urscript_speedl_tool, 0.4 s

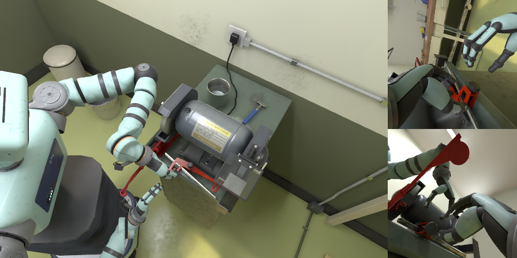R -101 825 258, 66 -9 74, 11 -97 -22, 44, tips 13 11 104, 18 67 105, 4 68 105. L -68 778 310, 29 88 38, -77 -2 63, 48, tips 13 -9 104, 18 -69 105, 4 -70 105. Camera 842, 3 85 52, 100 -3 0

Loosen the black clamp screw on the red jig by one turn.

speedl(in_tool([0.000, 0.000, 0.000, 0.00, 0.00, 0.00]), a=5) # right
rq_move(115) # right
set_thumb([0.000, 0.000, 0.000]) # right
set_index([0.000, 0.000, 0.000]) # right
set_middle([0.000, 0.000, 0.000]) # right
speedl(in_tool([-0.004, -0.006, 0.072, -0.01, 0.00, -0.02]), a=5) # left
rq_move(103) # left
set_thumb([0.000, 0.000, 0.000]) # left
set_index([0.000, 0.000, 0.000]) # left
set_middle([0.000, 0.000, 0.000]) # left
